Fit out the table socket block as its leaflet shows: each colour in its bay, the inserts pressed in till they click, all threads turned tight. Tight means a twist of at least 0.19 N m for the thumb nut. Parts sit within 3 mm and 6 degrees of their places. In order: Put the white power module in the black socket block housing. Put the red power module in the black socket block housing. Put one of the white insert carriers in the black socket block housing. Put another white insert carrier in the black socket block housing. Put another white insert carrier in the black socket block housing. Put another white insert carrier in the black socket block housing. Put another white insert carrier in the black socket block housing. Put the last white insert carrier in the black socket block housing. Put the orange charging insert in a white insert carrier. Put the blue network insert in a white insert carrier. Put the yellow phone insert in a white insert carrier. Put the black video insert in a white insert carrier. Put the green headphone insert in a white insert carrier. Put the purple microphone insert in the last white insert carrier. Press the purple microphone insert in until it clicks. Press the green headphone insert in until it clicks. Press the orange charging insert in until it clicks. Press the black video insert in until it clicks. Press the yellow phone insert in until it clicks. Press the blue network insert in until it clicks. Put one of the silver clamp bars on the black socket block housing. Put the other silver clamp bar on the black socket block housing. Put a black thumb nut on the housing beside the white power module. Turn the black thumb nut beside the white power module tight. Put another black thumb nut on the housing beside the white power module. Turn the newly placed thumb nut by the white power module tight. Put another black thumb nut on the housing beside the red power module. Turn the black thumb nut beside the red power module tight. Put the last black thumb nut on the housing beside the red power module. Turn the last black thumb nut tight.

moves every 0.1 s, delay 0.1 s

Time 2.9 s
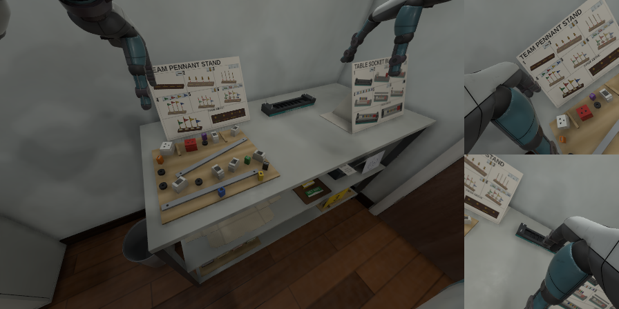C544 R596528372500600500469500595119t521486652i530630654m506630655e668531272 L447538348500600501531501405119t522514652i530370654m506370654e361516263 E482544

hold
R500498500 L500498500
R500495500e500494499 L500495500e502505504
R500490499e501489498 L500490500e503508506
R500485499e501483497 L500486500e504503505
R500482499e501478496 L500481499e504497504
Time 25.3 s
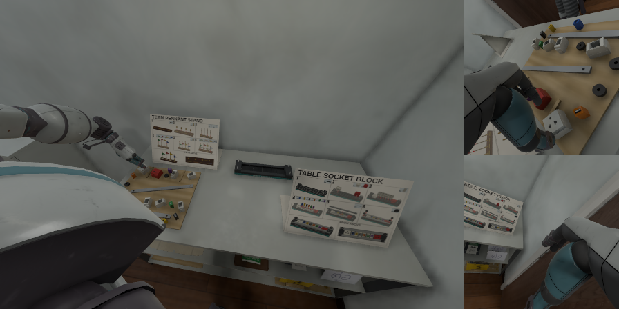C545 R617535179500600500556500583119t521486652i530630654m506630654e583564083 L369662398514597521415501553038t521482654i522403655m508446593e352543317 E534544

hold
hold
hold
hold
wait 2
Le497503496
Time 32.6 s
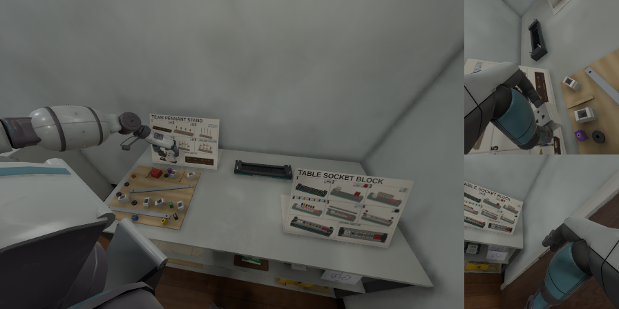C544 R617535179500600500556500583119t521486652i530630654m506630654e583563083 L422645401494597524401498484023t521473653i523413655m508445579e343546301 E534544

L545496500500484499500e506497514
L543496500500485499500
L541495500501486499500
L541496499501486500500
L542496500500485500500
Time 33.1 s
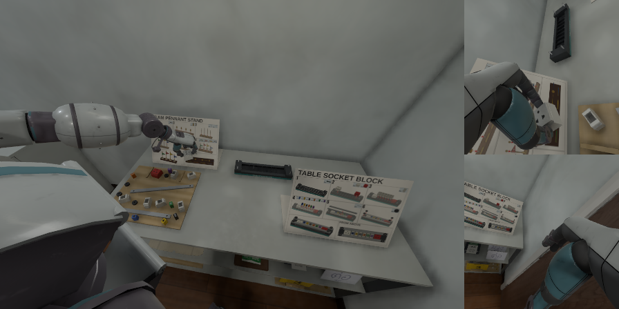C545 R617535179500600500556500583119t521486652i530630654m506630654e583564083 L445642401488597521410499457023t521473653i523413655m508445579e348545312 E534544

L543495501500484500500
L546495501501483500500
L552494501501481500500
L557495501500479500500
L561501501500477500500e551501555
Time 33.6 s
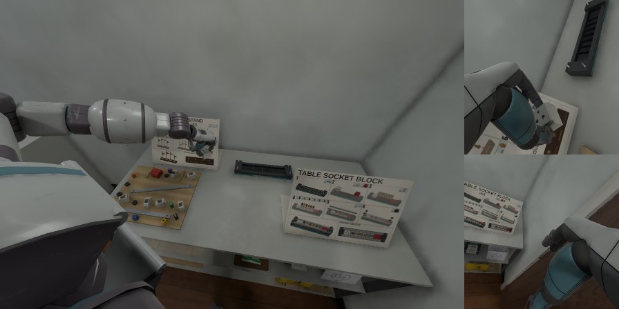C545 R617535179500600500556500583119t521486652i530630654m506630654e583564083 L469639401483597517427499432023t521473653i523413655m508445579e358547326 E534544

L564509502500476501500e563503559
L565515502501477501500e572508557
L563522500500477501500e577514551
L558523500500478501500e577516543
L552521500501480501500e573516533
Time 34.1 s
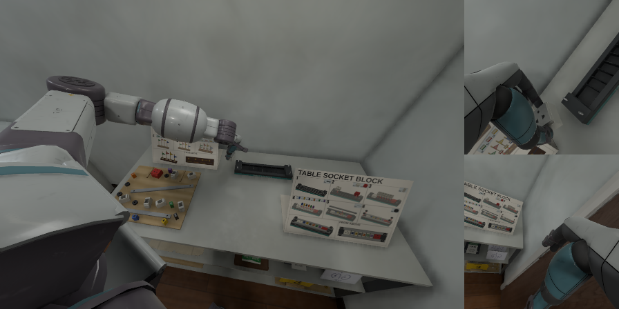C545 R617536179500600500556500583119t521486652i530630654m506630654e583564083 L505647402479598506467499406023t521473653i523413655m508445579e400552360 E534544

L543520500501484501500
L533517500500488501500
L519517498500493501500
L509512499501497501500
L502507500
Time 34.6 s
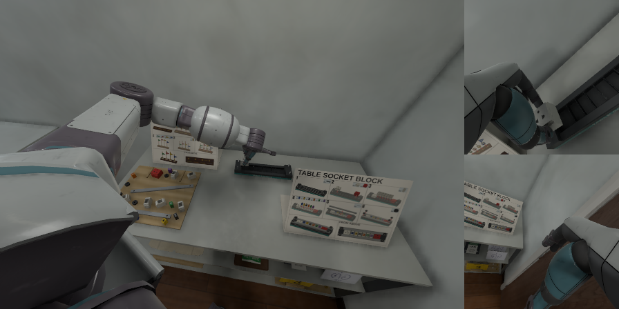C545 R617536179500600500556500583119t521486652i530630654m506630654e583564083 L520655402477597502485499401023t521473653i523413655m508445579e420558367 E534544

L500502500500500500500
hold
hold
L501507502500499500500
L502513504501497501500
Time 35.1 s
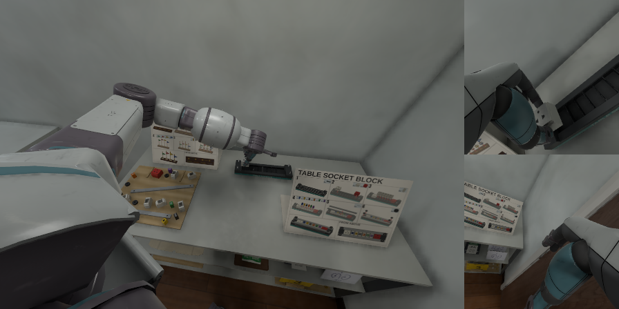C545 R617536180500600500556500583119t521486652i530630654m506630654e583564083 L521656402477597503486499401023t521473653i523413655m508445579e422559367 E534544

L503514503e512505503
L502511502500499501500
L501510501500499501500
L500509501
L500510500
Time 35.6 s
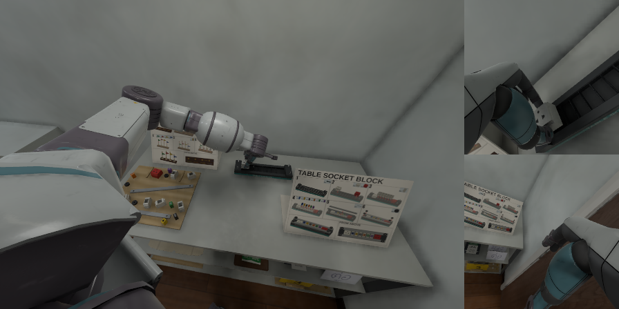C545 R617535179500600500556500583119t521486652i530630654m506630654e583564083 L522663403475597502490500401023t521473653i523413655m508445579e427563368 E534544

L499510500
L500510500
L500508500
L500506499
hold
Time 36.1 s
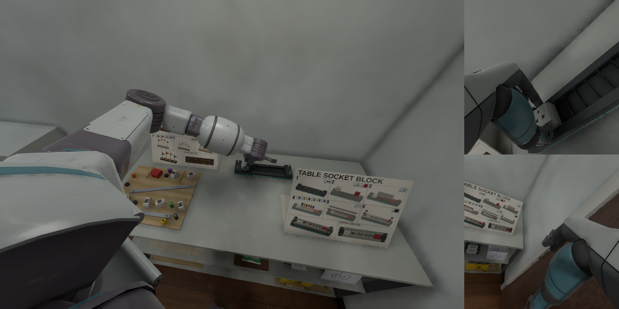C545 R617535179500600500556500583119t521486652i530630654m506630654e583564083 L522668403475597502489500401023t521472653i523413655m508445579e428565367 E534544

hold
hold
hold
Lt502488498i502513497
Lt501496499i501504499
L500500500500499500500t500501500i500499500
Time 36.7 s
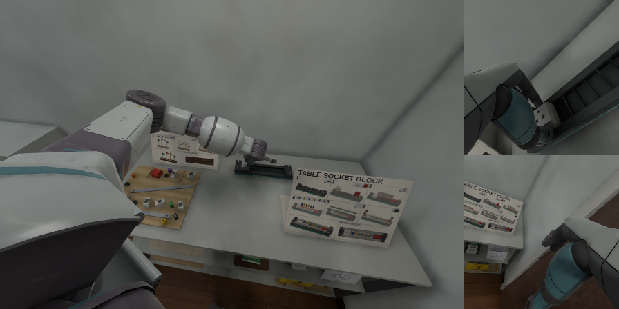C545 R617535179500600500556500583119t521486652i530630654m506630654e583564083 L522668403475597502489500401024t521473653i523412655m508445579e428565367 E534544

hold
Lt500501500
L500498500t500501500i500499500
L500491500t500503500i499497500
L500483500500501500500t500506500i499493500m500501504e496489500
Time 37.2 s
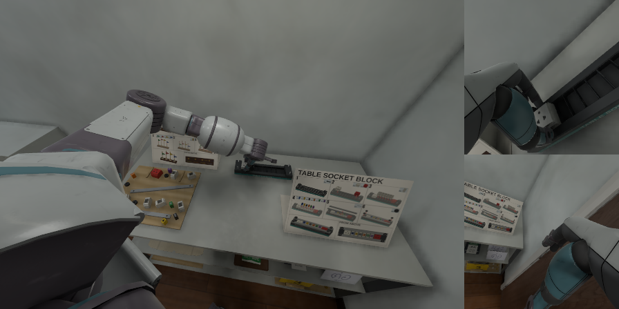C545 R617535179500600500556500583119t521486652i530630654m506630654e583564083 L522667403475597502490500400026t521474653i522411655m508445579e428565368 E534544

L500477500t500507500i499492500m500501508e495486501
L500476501m500502509e494488501
L499483499m500500508e495493500
L500486501m500499506e497493500
hold
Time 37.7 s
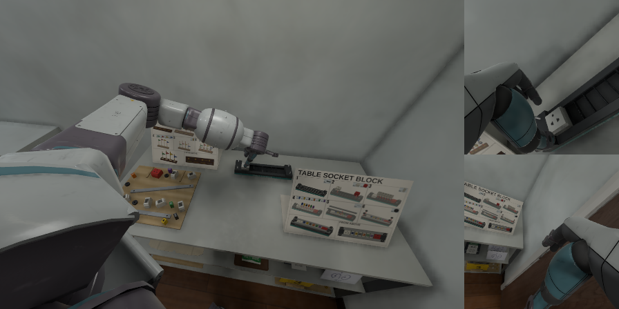C545 R617536179500600500556500583119t521486652i530630654m506630654e583564083 L522657404475597503489500401037t521481653i521402655m508446590e426560368 E534544

L500500500m500500502
hold
hold
hold
Le496511497
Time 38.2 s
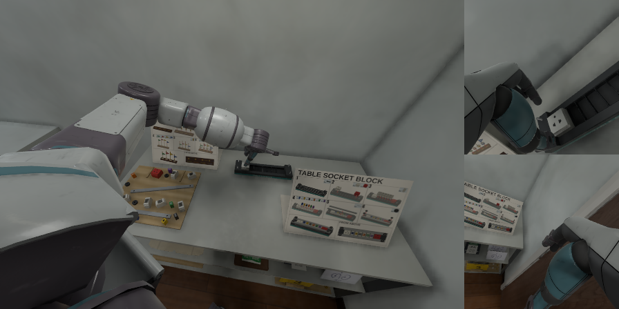C545 R617536179500600500556500583119t521486652i530630654m506630654e583564083 L522656404475597502489500401037t521482653i521402655m508446593e425559368 E534544

Le492522495
Le491526493
Le491527492
L500499500e492525492
Le494526492
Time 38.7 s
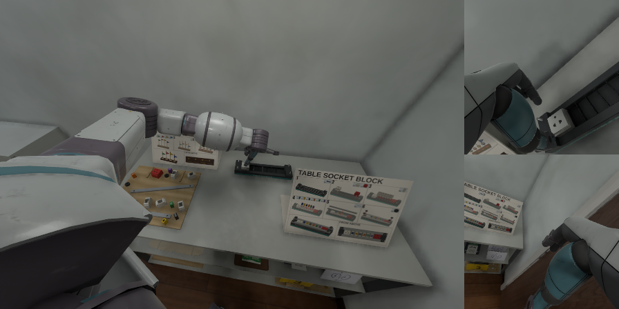C545 R617536179500600500556500583119t521486652i530630654m506630654e583564083 L522656404475597502489500401037t521482653i521402655m508446593e421572364 E534544

Le495526491
Le495526490
Le496526490
Le497526489
Le498526489
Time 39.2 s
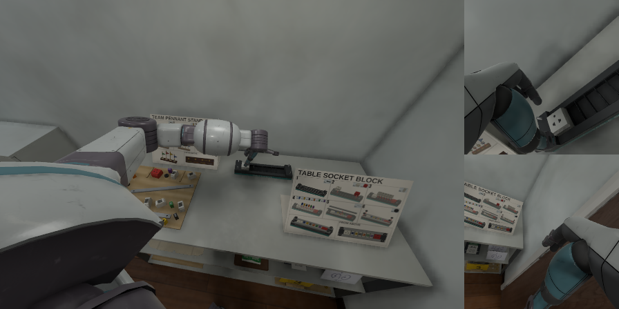C545 R617536179500600500556500583119t521486652i530630654m506630654e583564083 L522656404475597502489500401037t521482653i521402655m508446593e419586359 E534544

Le499526488
L501502499e500527487
Le501527487
Le502527486
Le503528485
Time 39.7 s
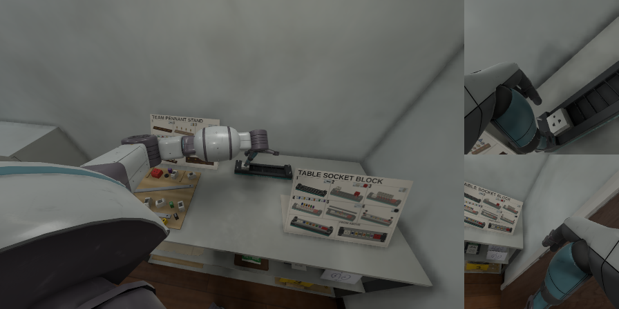C545 R617536179500600500556500583119t521486652i530630654m506630654e583564083 L522656404475597502490500401037t521482653i521402655m508446593e419597354 E534544

Le504527484
Le505528483
Le506528483
Le508528482
Le509528481
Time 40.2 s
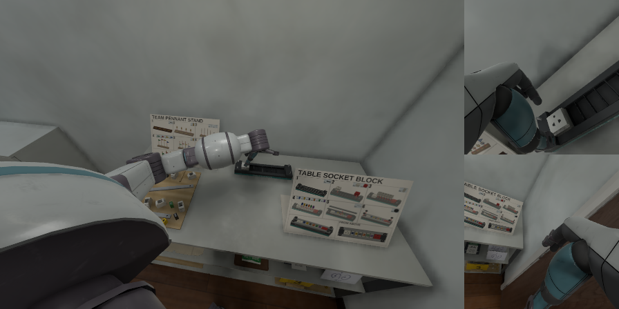C545 R617535179500600500556500583119t521486652i530630654m506630654e583564083 L522656404475597502490499401037t521482653i521402655m508446593e422615343 E534544

Le511527480
Le513527479
Le511522482
hold
hold
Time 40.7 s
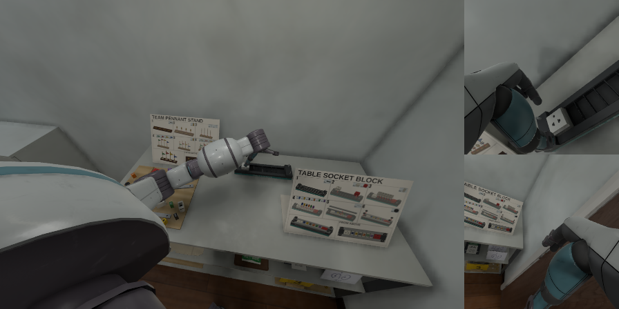C545 R617536179500600500556500583119t521486652i530630654m506630654e583564083 L522656404475597502490500401037t521482653i521402655m508446593e427627334 E534544

L500500500500500500500
hold
hold
L491496499500501499500
L478491499500501498500
L462484498500501496500
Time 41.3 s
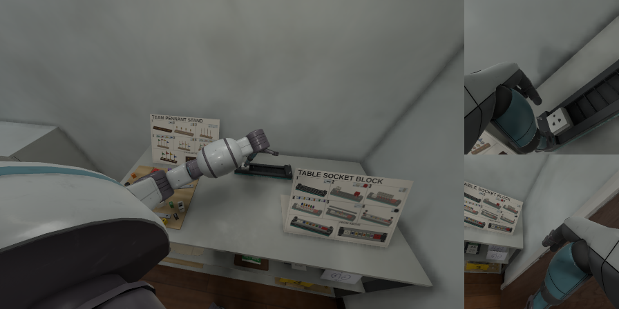C545 R617536179500600500556500583119t521486652i530630654m506630654e583564083 L519655403476597503489500401037t521482653i521402655m508446593e421626333 E534544

L450479496499502494500
L442476496499503494500
L440476496499503494500
L442480497499502494500
L445484497498502494500
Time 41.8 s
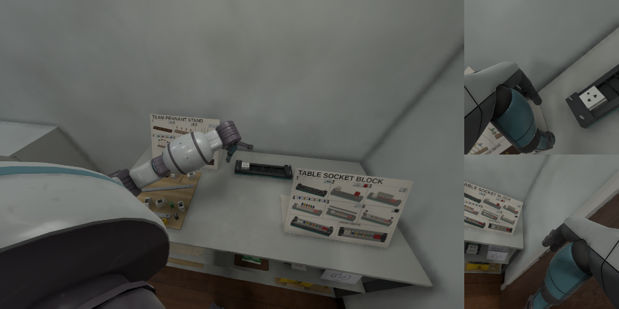C545 R617535179500600500556500583119t521486652i530630654m506630654e583564083 L491643401486599503484501401037t521482653i521402655m508446593e388614325 E534544

L452491497498502495500e445463479
L460498497499501495500e452459483
L465504498499501496500e459462483
L466505498499501496500e469480476
L464504498499501496500e479507462
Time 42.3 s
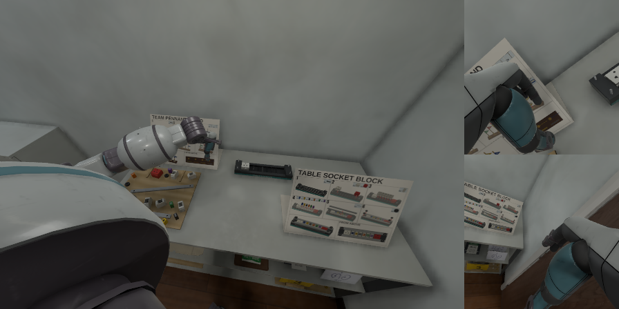C545 R617536179500600500556500583119t521486652i530630654m506630654e583564083 L468641400495600502481501402037t521482653i521402655m508446593e364596313 E534544

L460508497499502496500e489530451
L458508497499502496500e493533449
L451511496499502496500e489520450
L444510496499502494500
L439512495498502494500
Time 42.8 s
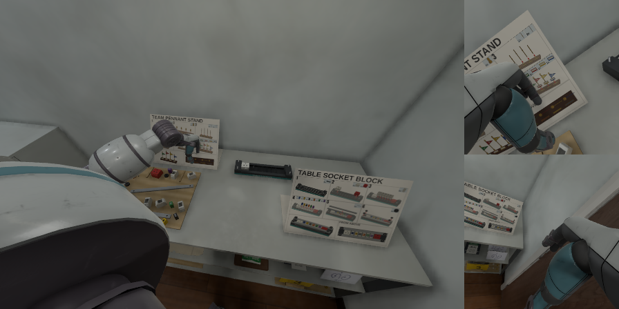C545 R617536179500600500556500583119t521486652i530630654m506630654e583564083 L445645398504600500477501403037t521482653i521402655m508446593e357607286 E534544

L436513496498502494500
L436513496499503493500
L436513495499503493500
L439514496498502494500
L444516497498502495500
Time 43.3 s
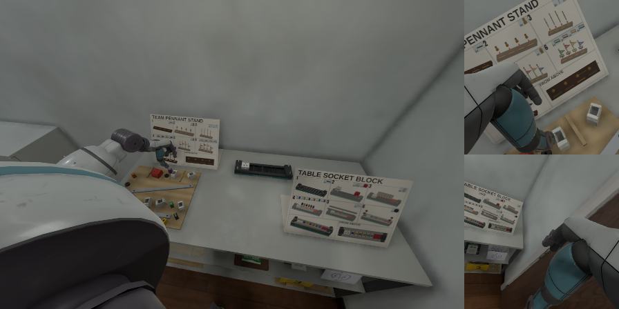C545 R617536179500600500556500583119t521486652i530630654m506630654e583564083 L411652395517598497472502404037t521482653i521402655m508446593e351606265 E534544

L454519497498502496500
L465521498499501497500
L479519499499501498500
L491516499
L498510500500500500500
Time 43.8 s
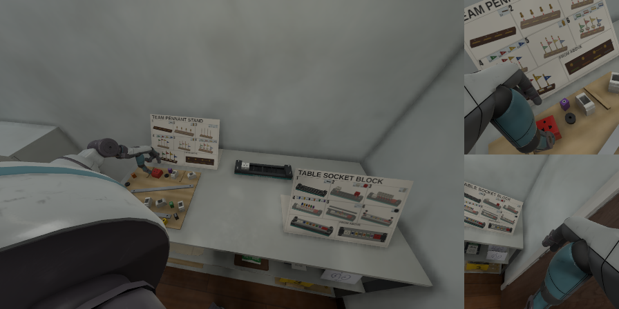C545 R617536179500600500556500583119t521486652i530630654m506630654e583564083 L392661394524597494469502405037t521482653i521402655m508446593e351607261 E534544

L500505499
hold
hold
hold
Le495492501
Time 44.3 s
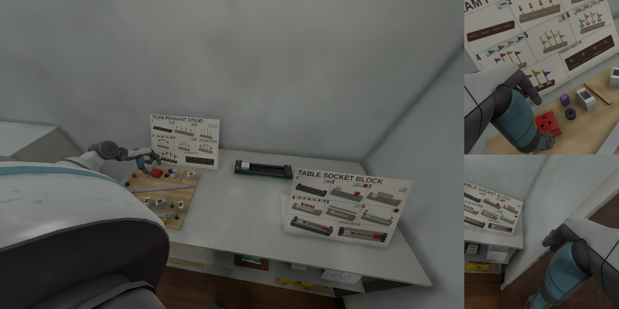C545 R617536179500600500556500583119t521486652i530630654m506630654e583564083 L392664394524597494469502405037t521482653i521402655m508446593e352608261 E534544

Le488480503
L499499501e486475505
Le487476505
Le487474505
Le491481504
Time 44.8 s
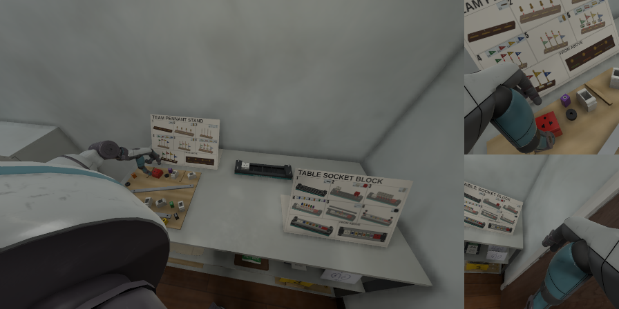C545 R617536179500600500556500583119t521486652i530630654m506630654e583564083 L391664394524597494469502405037t521482653i521402655m508446593e347598263 E534544

L501499500
hold
hold
hold
L500506500
